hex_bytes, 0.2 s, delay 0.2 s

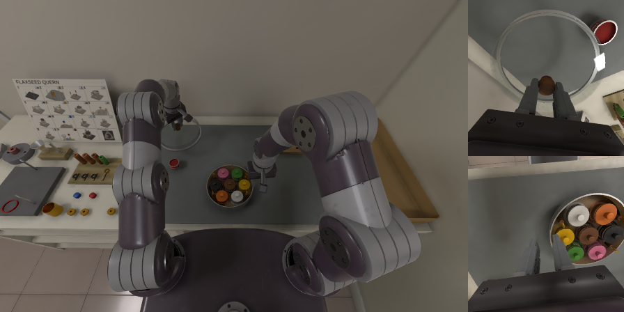R 94 653 333, -1 100 1, -99 -1 -11, 26. L -267 632 617, -14 98 16, -72 1 -69, 29. Base. Head 0 55. Camera 790, 0 82 57, 100 0 0

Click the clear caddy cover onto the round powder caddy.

7985E97FA7F088B93BB93A287E577F80F80085DCBC800800800800800
